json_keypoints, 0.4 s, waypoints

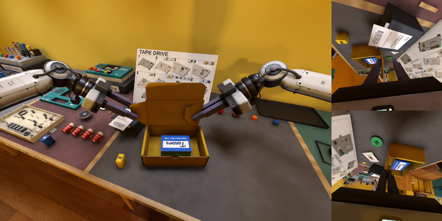R 475 -186 128, 12 76 -64, -99 14 -2, 6. L 541 41 127, -7 -77 -64, 100 -10 1, 45. Base. Camera 154 -15 454, 75 -13 -65, -17 -99 0
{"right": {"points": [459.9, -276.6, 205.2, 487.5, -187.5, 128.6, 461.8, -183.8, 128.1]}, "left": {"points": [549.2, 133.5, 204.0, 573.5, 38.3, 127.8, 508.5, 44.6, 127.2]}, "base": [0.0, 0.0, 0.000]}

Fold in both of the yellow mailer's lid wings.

{"right": {"points": [459.4, -276.0, 204.7, 484.1, -186.7, 127.8, 464.3, -183.9, 127.4]}, "left": {"points": [502.1, 117.5, 204.7, 527.8, 22.6, 128.5, 462.8, 28.6, 127.1]}, "base": [-0.1, 0.0, 0.000]}
